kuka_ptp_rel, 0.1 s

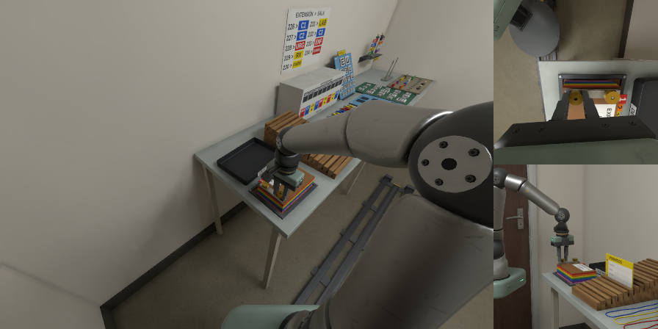R joints 47 11 57 121 -11 53 -122, 428 32 82, 0 0 -100, 67 74 0, 25. Torso joints 370. Base. Head 0 42. Camera 16 150 588, 74 0 -67, 0 -100 0

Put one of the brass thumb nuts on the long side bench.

PTP_REL {A1 0.30, A2 -0.67, A3 0.22, A4 -0.47, A5 0.53, A6 0.85, A7 -0.73}
GRIP(0.0)
